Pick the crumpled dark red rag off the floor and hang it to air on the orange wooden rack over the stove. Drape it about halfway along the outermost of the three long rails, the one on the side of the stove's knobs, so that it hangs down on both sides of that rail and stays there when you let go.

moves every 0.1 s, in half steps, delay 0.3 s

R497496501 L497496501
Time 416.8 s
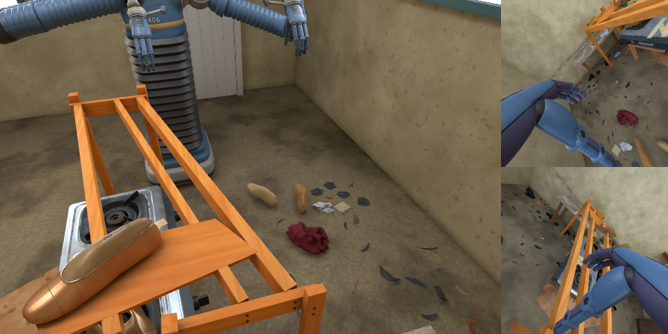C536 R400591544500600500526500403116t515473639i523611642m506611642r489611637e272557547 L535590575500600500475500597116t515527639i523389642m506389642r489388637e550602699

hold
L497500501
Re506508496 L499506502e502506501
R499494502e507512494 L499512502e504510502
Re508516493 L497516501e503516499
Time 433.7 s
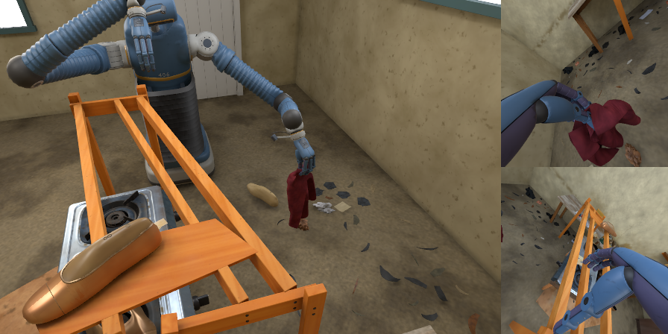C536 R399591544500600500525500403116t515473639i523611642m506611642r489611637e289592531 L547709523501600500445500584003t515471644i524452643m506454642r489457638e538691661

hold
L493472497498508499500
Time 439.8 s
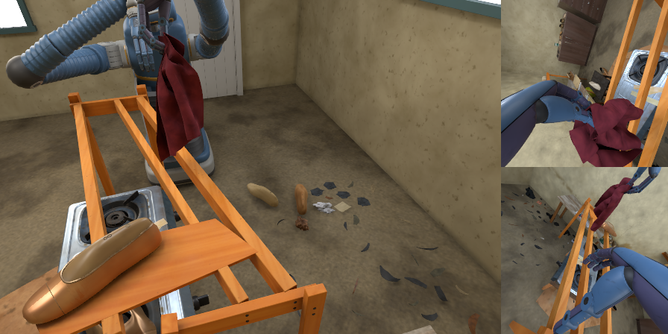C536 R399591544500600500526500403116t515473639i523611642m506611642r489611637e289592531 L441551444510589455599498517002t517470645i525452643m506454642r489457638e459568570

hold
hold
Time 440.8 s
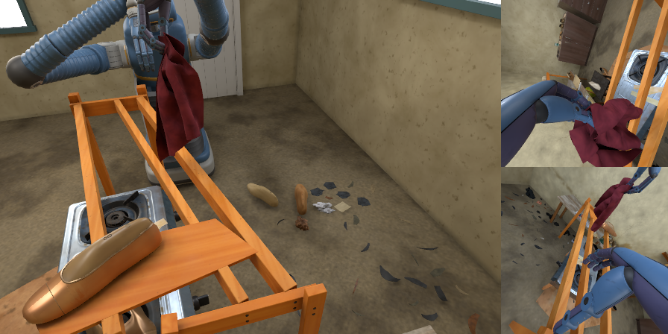C536 R399591544500600500526500403116t515473639i523611642m506611642r489611637e289592531 L441551444510589455599498517002t517470645i525452643m506454642r489457638e459568570

hold
hold
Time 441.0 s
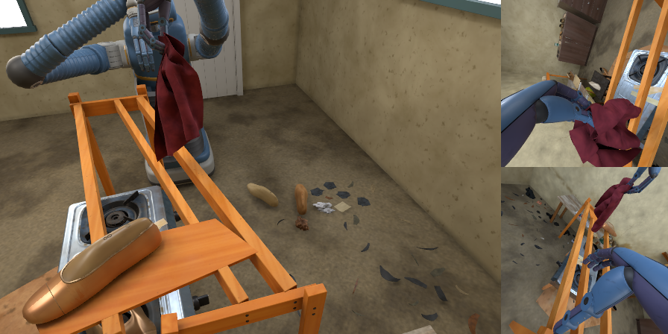C536 R399591544500600500526500403116t515473639i523611642m506611642r489611637e289592531 L441551444510589455599498517002t517470645i525452643m506454642r489457638e459568570

hold
hold
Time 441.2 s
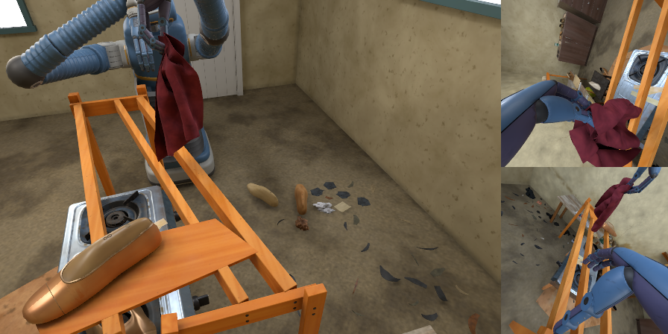C536 R399591544500600500526500403116t515473639i523611642m506611642r489611637e289592531 L441551444510589455599498517002t517470645i525452643m506454642r489457638e459568570

L506498520500512500500
L509498537500524500500
L513500543502530501500
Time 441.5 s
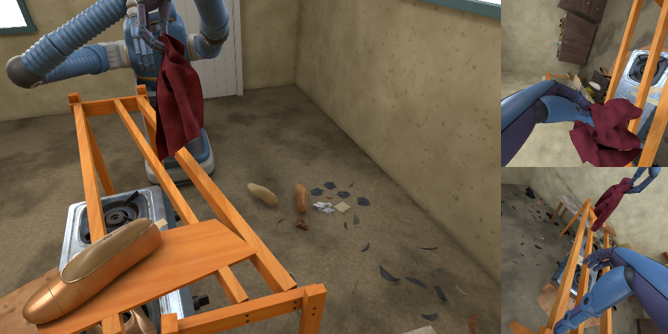C536 R399591544500600500526500403116t515473639i523611642m506611642r489611637e289592531 L441551444510589455599498517002t517470645i525452643m506454642r489457638e459568570

L512504541502532501500
L506514534500530500500
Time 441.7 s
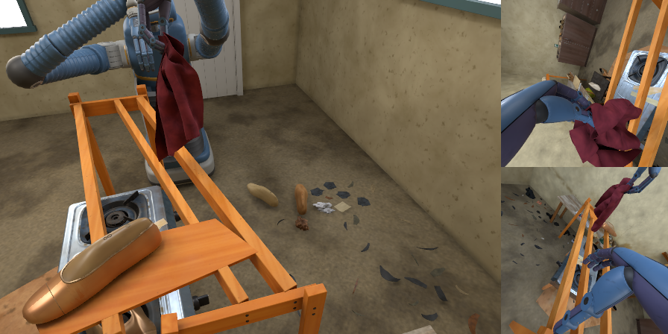C536 R399591544500600500526500403116t515473639i523611642m506611642r489611637e289592531 L442551446507589454599497511002t517470645i525452643m506454642r489457638e463571570

L506526525500524500500
L505536513502520501500
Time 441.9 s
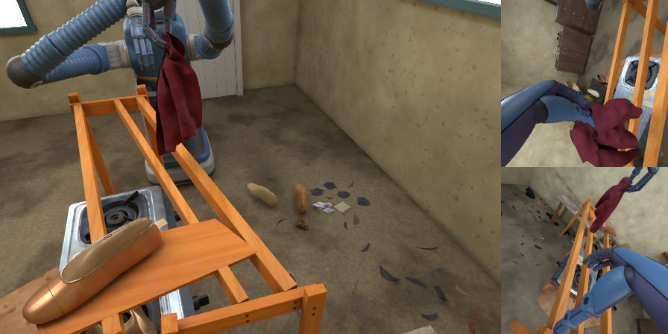C536 R399591544500600500525500403116t515473639i523611642m506611642r489611637e289592531 L443551450502589454600498499002t517470645i525451643m506454642r489457638e465573569

L502538505502516501500
L493536501500512500500
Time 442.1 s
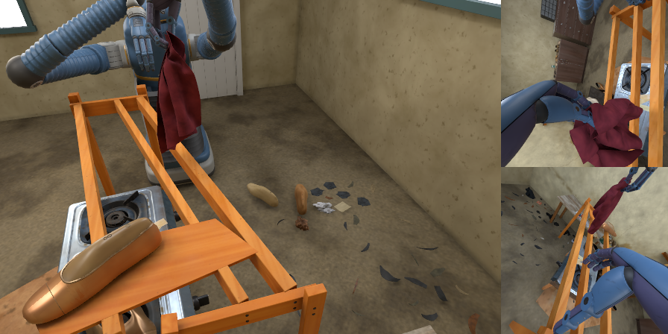C536 R399591544500600500525500403116t515473639i523611642m506611642r489611637e289592531 L443553453497589454599497489002t517470645i525451643m506454642r489457638e468577569

L488536497500510500500
L481534493
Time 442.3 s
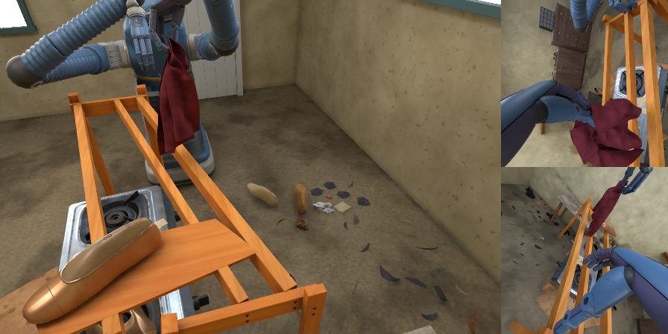C536 R399591544500600500525500403116t515473639i523611642m506611642r489611637e289592531 L443558454494589455598498482002t517470645i525451643m506454642r489457638e468581568

L476532489e490518493
L478532490
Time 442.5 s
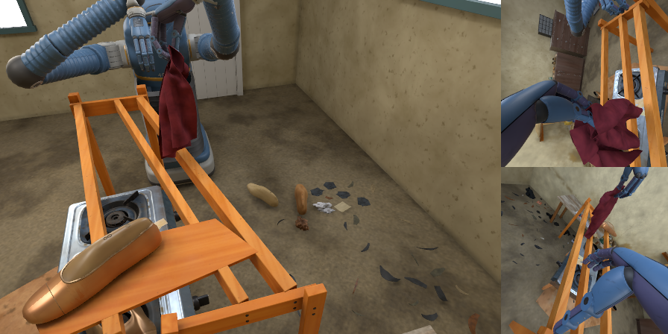C536 R399591544500600500526500403116t515473639i523611642m506611642r489611637e289592531 L442562454492589455598497478002t517470645i525451643m506454642r489457638e468584567

L482536492
L486546496e511540494
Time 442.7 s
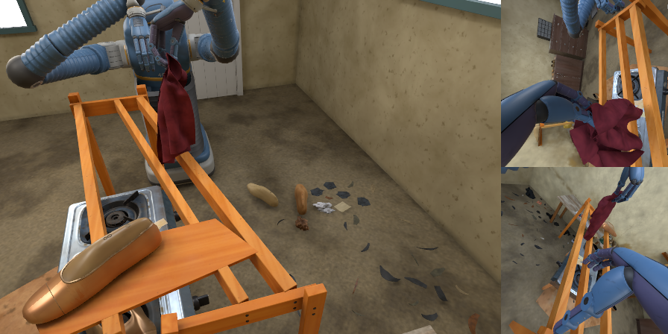C536 R399591544500600500526500403116t515473639i523611642m506611642r489611637e289592531 L440566452491589455597498476002t517470645i525451643m506454642r489457638e468586566

L492554498e523546498
L499560502
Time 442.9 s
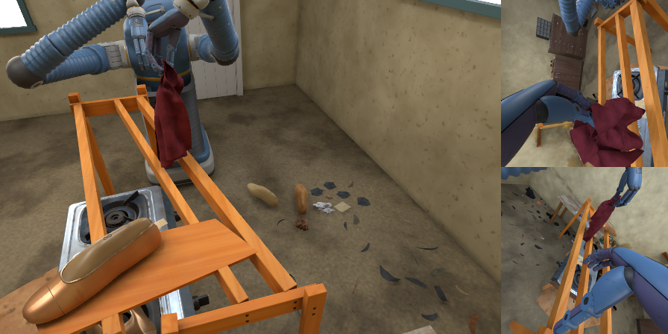C536 R399591544500600500526500403116t515473639i523611642m506611642r489611637e289592531 L438570451491589455597498477002t517470645i525451643m506454642r489457638e468590565

L500558504e526556501
L499564502e528550502
